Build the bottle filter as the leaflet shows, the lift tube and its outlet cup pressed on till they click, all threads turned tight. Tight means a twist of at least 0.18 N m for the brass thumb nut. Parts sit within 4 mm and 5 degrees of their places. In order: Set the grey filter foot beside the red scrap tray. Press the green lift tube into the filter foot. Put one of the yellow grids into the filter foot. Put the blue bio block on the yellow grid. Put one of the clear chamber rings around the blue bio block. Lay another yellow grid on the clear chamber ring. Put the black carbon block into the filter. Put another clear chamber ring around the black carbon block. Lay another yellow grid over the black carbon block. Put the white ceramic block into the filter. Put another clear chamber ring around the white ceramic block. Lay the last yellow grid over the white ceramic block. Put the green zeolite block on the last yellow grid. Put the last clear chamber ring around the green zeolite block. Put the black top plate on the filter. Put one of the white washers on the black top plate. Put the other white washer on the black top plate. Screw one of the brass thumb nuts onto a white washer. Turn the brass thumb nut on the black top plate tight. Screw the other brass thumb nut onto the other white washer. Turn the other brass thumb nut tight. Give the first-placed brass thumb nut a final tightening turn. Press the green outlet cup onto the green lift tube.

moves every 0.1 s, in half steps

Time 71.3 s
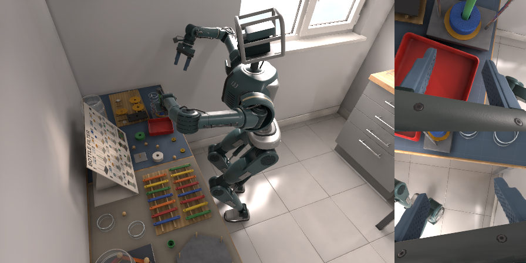C544 R471683583464588469435500576082e547658644 L454718520479581555593500536059e492651424

R412572505482500524500 L545442418488486492500e549448434
R412572505480502525500 L544444416488486492500e554454436
R412572505480502525500 L544442416488484492500e558460439
R412572506480500525500 L546442415487484490500e562466439
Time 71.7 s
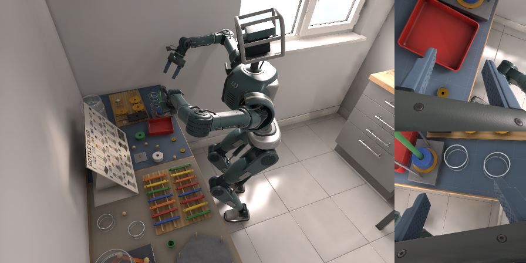C544 R452698584451576458435500576082e545661644 L463706503478585547589498546059e503641410

R414570506480500525500e462500491 L546442415487486490500e564472443
R414570506481500523500e452504487 L545442418487486490500e566478444
R412568506481500523500 L544440416487486490500e568484448
R421568507483500522500 L545442418487484490500e567490452
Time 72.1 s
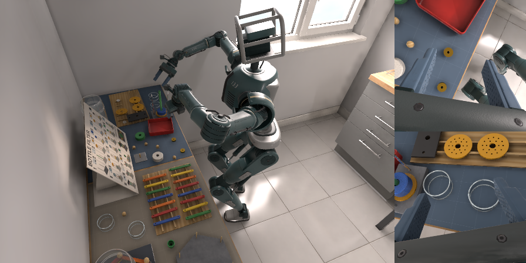C544 R435712585440561448434500575082e536663641 L473693485479590537583497555059e517637398

R432562507486502518500 L545442418488484492500e567496457
R455550505490502513500 L547442417488486492500e568502459
R477534501 L546442415487486490500e565506462
R493516498 L546440415487486490500e559510468
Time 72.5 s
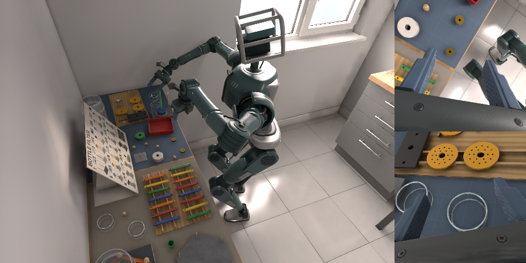C544 R425723587435551444435500576082e529671639 L482682468480594528577497564059e531637389

R497506499499500503500 L546438415487484490500e556512472
L547440417488484492500e551512478
L545442418488486492500
L543444423488488492500
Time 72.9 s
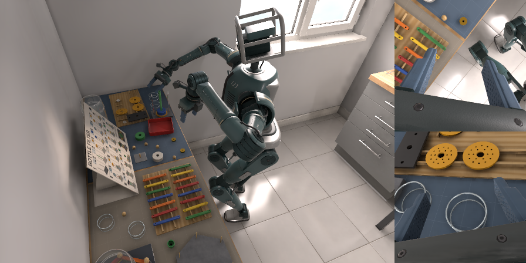C544 R424724587434550444435499576082e528672639 L492669451483597519569498572059e542640383

L539450429490488491500
L529462448491490493500
L519476467494494496500
L509488484
